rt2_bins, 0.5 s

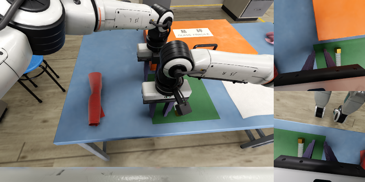R 349 -80 18, 0 0 -100, -9 100 0, 39. L 527 -65 18, 0 0 -100, 8 -100 0, 37. Base. Head 0 55. Camera 142 0 458, 57 0 -82, 0 -100 0

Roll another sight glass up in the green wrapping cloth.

0 128 128 125 128 128 128 177 128 128 125 128 128 128 181 128 128 128 128 128
